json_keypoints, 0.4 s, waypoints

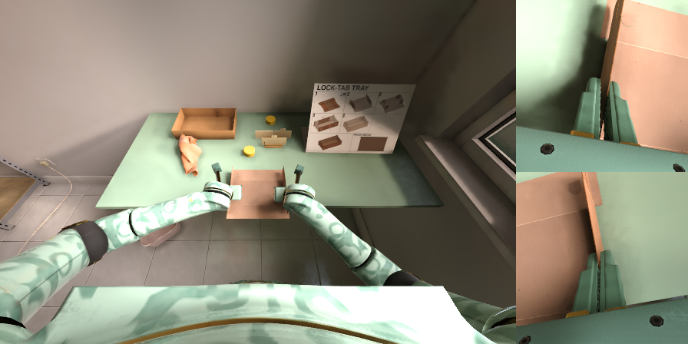R 460 -109 802, 58 1 -81, 0 -100 -1, 0. L 466 111 804, 57 -1 -82, -1 -100 1, 6. Base. Head 0 54. Camera 128 0 1393, 58 0 -81, 0 -100 0
{"right": {"points": [390.6, -110.5, 899.6, 460.2, -99.0, 802.0, 460.2, -119.2, 801.7]}, "left": {"points": [396.9, 112.1, 901.9, 465.8, 97.6, 803.8, 465.9, 123.6, 803.5]}, "base": [0.0, 0.0, 0.000], "head": [0.000, 0.948]}

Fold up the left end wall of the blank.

{"right": {"points": [391.3, -110.7, 896.6, 460.4, -97.6, 798.7, 460.4, -121.4, 798.4]}, "left": {"points": [397.4, 112.0, 899.0, 466.0, 96.6, 800.8, 466.2, 124.6, 800.5]}, "base": [0.0, 0.1, 0.000]}
